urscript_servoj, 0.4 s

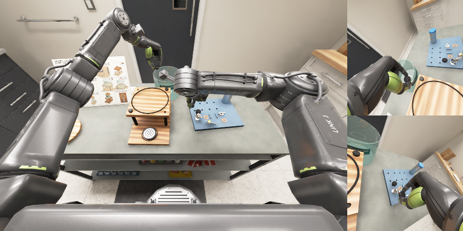R joints 90 23 -89 110 55 -111 116, 481 -88 208, 4 -2 -100, 80 -59 5, 9, tips 15 28 125, 16 59 126, 7 45 62, -11 43 56, -22 42 51. L joints 88 15 -57 42 87 -76 -21, 665 86 293, -9 -14 -99, -69 73 -4, 10, tips 15 -28 124, 16 -60 125, 7 -45 63, -10 -42 56, -22 -42 51. Torso joints 456. Base. Head 0 52. Camera 101 1 598, 62 0 -79, 0 -100 0
servoj([1.5632, 0.4038, -1.5453, 1.9213, 0.9542, -1.9439, 2.0299]) # right
rq_move(232) # right
set_thumb([0.015, 0.028, 0.125]) # right
set_index([0.016, 0.059, 0.126]) # right
set_middle([0.007, 0.045, 0.062]) # right
set_ring([-0.011, 0.043, 0.056]) # right
set_little([-0.022, 0.042, 0.051]) # right
servoj([1.5314, 0.2606, -0.9896, 0.7307, 1.5100, -1.3290, -0.3631]) # left
rq_move(230) # left
set_thumb([0.015, -0.028, 0.124]) # left
set_index([0.016, -0.060, 0.125]) # left
set_middle([0.007, -0.045, 0.063]) # left
set_ring([-0.010, -0.042, 0.056]) # left
set_little([-0.022, -0.042, 0.051]) # left
set_torso([0.456])
set_base([0.000, 0.000, 0.0000])
set_head([0.0005, 0.8995])

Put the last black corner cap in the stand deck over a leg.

servoj([1.5627, 0.4093, -1.5450, 1.9247, 0.9537, -1.9420, 2.0289]) # right
rq_move(255) # right
set_thumb([0.015, 0.040, 0.122]) # right
set_index([0.017, 0.047, 0.122]) # right
set_ring([-0.011, 0.043, 0.055]) # right
servoj([1.5326, 0.2570, -0.9909, 0.7295, 1.5085, -1.3283, -0.3608]) # left
rq_move(255) # left
set_thumb([0.016, -0.035, 0.123]) # left
set_index([0.017, -0.052, 0.123]) # left
set_ring([-0.011, -0.043, 0.056]) # left
set_little([-0.022, -0.042, 0.050]) # left
set_base([0.000, 0.089, -0.0010])
set_head([0.0003, 0.8980])
